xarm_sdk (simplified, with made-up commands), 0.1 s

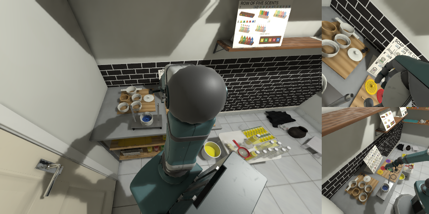R 416 -225 1070, -3 2 -100, 82 -57 -4, 24, tips 16 15 110, 18 65 108, 6 44 74. Base. Head -39 49. Camera 0 123 1598, 51 -42 -75, -63 -77 0
arm.set_servo_cartesian([416.0, -225.4, 1070.4, -177.9, -0.2, 55.2])
arm.set_gripper_position(212)
arm.move_thumb(16.2, 15.3, 110.5)
arm.move_index(17.7, 64.6, 107.7)
arm.move_middle(6.1, 43.9, 74.0)
base.move(0.0, 0.0, 0.0)
head.move(-39.4, 48.7)

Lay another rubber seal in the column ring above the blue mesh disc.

arm.set_servo_cartesian([394.8, -277.2, 1049.3, -177.9, 0.2, 48.5])
arm.set_gripper_position(141)
arm.move_thumb(16.8, 24.2, 106.4)
arm.move_index(17.9, 63.3, 107.6)
arm.move_middle(6.1, 43.9, 74.1)
base.move(-0.1, 0.0, 0.0)
